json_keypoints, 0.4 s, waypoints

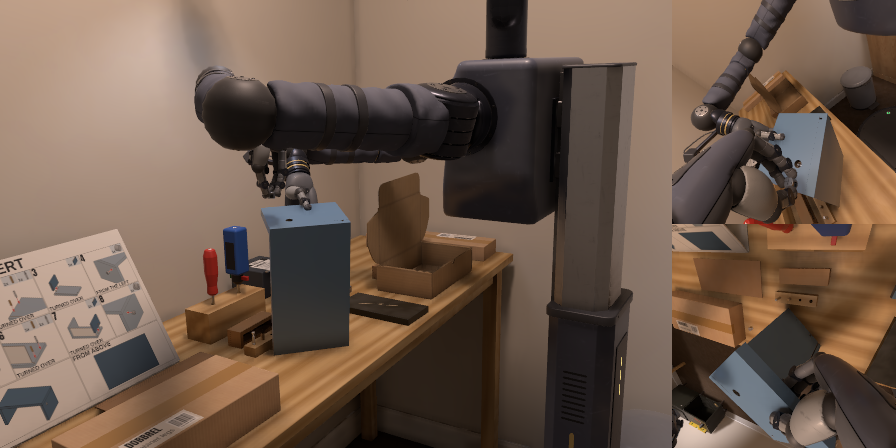R 432 103 281, -82 57 -5, 12 9 -99, 10, tips 15 33 124, 22 59 124, 5 57 124, -12 55 122, -27 56 109. L 420 224 352, 0 0 -100, 0 100 0, 4, tips 14 -35 124, 24 -55 125, 6 -53 125, -10 -43 56, -22 -42 51. Base. Camera -384 1145 569, 56 -79 -23, -82 -57 -4
{"right": {"points": [530.8, 34.6, 286.2, 430.4, 101.3, 295.5, 433.8, 104.0, 266.0], "thumb": [15.3, 33.3, 124.1], "index": [21.8, 59.3, 124.1], "middle": [5.2, 57.0, 123.9], "ring": [-12.4, 55.0, 121.7], "little": [-27.3, 56.0, 109.0]}, "left": {"points": [420.1, 224.0, 472.2, 420.1, 236.2, 352.2, 420.2, 212.1, 352.2], "thumb": [14.4, -34.9, 123.6], "index": [24.0, -55.1, 125.4], "middle": [6.0, -53.0, 124.9], "ring": [-10.4, -42.8, 55.7], "little": [-22.1, -42.1, 50.7]}, "base": [0.0, 0.0, 0.000]}

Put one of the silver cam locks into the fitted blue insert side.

{"right": {"points": [536.9, 23.7, 272.6, 437.3, 90.7, 282.3, 438.9, 93.0, 262.5], "thumb": [15.3, 71.0, 105.0], "index": [20.8, 44.1, 118.1], "middle": [5.1, 44.6, 117.3], "ring": [-12.6, 53.8, 120.7], "little": [-27.2, 55.8, 109.0]}, "left": {"points": [423.1, 178.1, 458.7, 423.2, 187.9, 338.7, 423.2, 167.9, 338.7], "thumb": [15.5, -44.3, 120.7], "index": [21.5, -45.3, 121.6], "middle": [6.0, -50.7, 123.8], "ring": [-10.6, -43.1, 55.6], "little": [-21.7, -42.1, 50.6]}}
